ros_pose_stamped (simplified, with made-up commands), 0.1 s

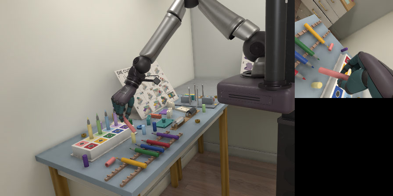R 418 414 121, 24 7 -97, -28 96 0, 5, tips 16 33 124, 16 59 125, 7 45 63, -10 42 56, -22 42 51. Base. Camera -356 853 420, 78 -58 -25, -61 -78 -11
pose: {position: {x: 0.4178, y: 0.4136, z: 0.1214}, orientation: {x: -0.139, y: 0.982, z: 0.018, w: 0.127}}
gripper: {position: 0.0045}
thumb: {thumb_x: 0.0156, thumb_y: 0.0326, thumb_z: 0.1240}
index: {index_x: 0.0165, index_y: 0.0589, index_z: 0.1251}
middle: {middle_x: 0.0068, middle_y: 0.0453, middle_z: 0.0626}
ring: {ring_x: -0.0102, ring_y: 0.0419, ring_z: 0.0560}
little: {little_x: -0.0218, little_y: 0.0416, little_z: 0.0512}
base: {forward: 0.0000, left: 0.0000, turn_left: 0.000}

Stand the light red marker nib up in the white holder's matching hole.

pose: {position: {x: 0.4349, y: 0.4623, z: 0.1306}, orientation: {x: -0.132, y: 0.964, z: 0.032, w: 0.228}}
gripper: {position: 0.0000}
thumb: {thumb_x: 0.0171, thumb_y: 0.0437, thumb_z: 0.1209}
index: {index_x: 0.0180, index_y: 0.0481, index_z: 0.1213}
middle: {middle_x: 0.0068, middle_y: 0.0454, middle_z: 0.0626}
ring: {ring_x: -0.0101, ring_y: 0.0435, ring_z: 0.0552}
little: {little_x: -0.0214, little_y: 0.0416, little_z: 0.0511}
